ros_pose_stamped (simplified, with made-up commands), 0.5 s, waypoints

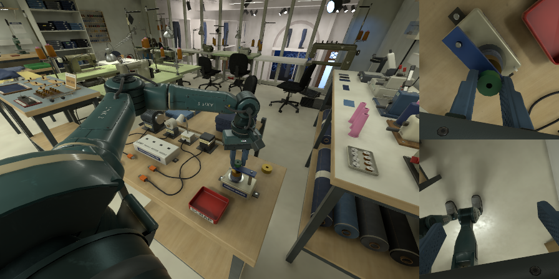R 378 -332 181, 0 0 -100, 0 -100 0, 110. L 466 264 119, -1 0 -100, -74 68 1, 27. Base. Head 42 35. Camera 95 59 504, 61 55 -57, 67 -74 0
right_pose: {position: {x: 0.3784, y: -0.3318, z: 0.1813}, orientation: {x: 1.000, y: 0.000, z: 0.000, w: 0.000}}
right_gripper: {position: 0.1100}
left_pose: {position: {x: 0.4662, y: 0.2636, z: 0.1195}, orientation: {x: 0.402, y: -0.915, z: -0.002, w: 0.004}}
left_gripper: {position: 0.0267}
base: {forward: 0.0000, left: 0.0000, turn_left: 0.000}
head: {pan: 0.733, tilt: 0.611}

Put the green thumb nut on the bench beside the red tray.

right_pose: {position: {x: 0.3784, y: -0.3322, z: 0.1810}, orientation: {x: 1.000, y: 0.000, z: 0.000, w: 0.000}}
left_pose: {position: {x: 0.4664, y: 0.2630, z: 0.1228}, orientation: {x: 0.823, y: -0.568, z: -0.007, w: 0.001}}
left_gripper: {position: 0.0002}
